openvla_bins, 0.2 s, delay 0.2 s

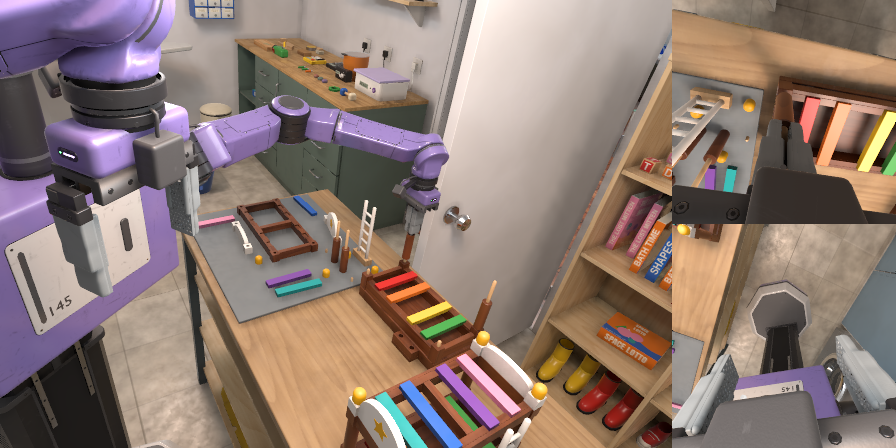R -174 20 399, -10 84 54, -43 45 -78, 94. L 199 9 1147, -9 84 54, 52 50 -69, 7. Base. Camera 793, 10 -84 -54

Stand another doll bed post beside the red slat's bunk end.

128 128 128 128 128 128 255 127 130 129 128 128 128 0 128 128 128
